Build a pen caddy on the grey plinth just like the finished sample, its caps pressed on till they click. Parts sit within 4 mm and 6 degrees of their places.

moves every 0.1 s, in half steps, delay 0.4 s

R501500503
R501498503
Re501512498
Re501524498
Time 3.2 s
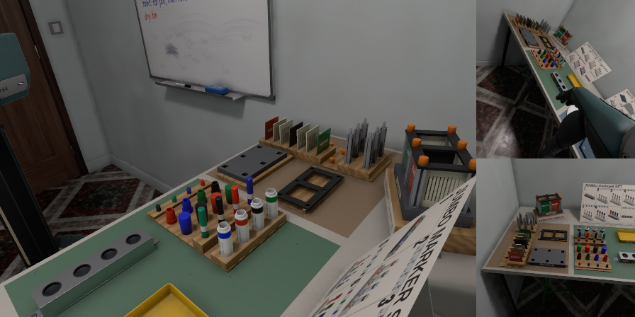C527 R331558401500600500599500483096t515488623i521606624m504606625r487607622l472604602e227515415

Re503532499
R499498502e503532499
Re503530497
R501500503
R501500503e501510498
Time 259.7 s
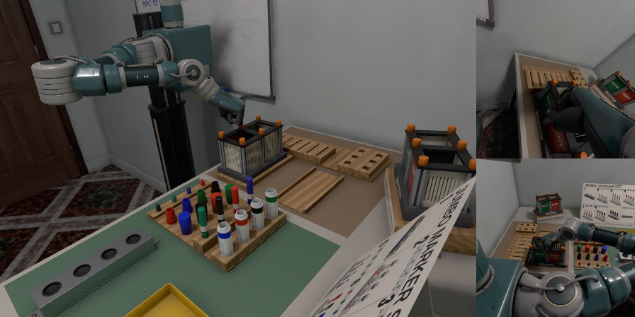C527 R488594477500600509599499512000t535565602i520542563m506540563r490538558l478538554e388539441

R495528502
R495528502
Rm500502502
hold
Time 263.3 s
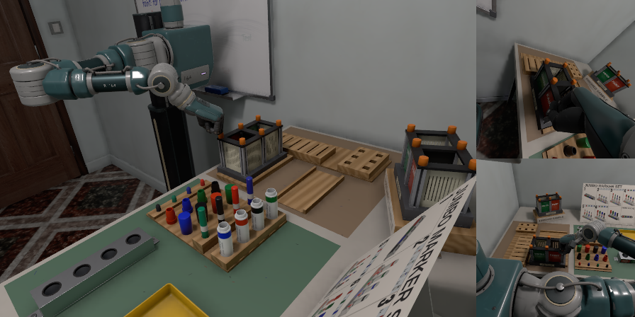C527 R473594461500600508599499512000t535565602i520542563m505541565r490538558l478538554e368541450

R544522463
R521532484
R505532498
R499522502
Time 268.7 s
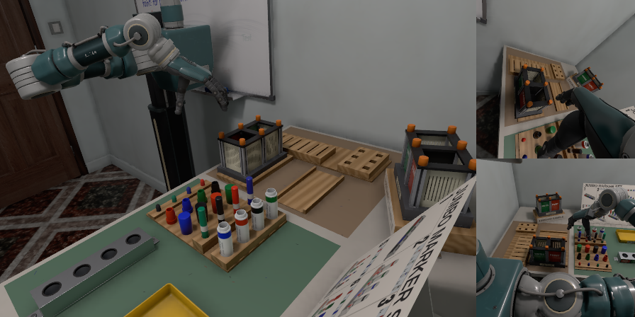C527 R470564446500600500599500511096t515488623i521604625m504606626r488606621l472604602e368536450

hold
hold
hold
hold
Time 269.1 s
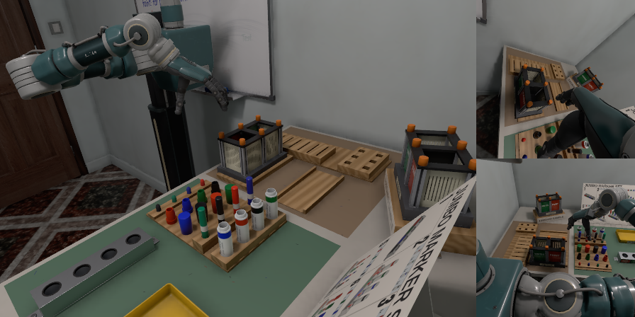C527 R470564446500600500599500511096t515488623i521604625m504606626r488606621l472604602e368536450

done
